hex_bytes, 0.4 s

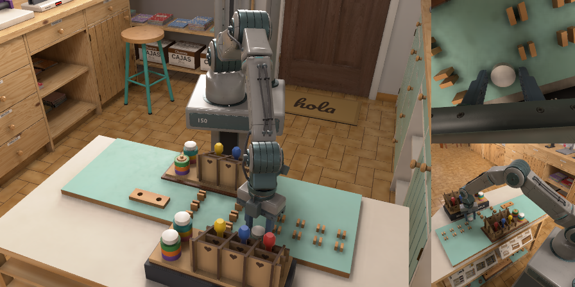R 110 758 754, 0 100 0, 80 0 -60, 46. Base. Camera 1592, 0 55 83, 100 0 0

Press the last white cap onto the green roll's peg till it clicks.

8057F17637FF7FF7C8C69800800800
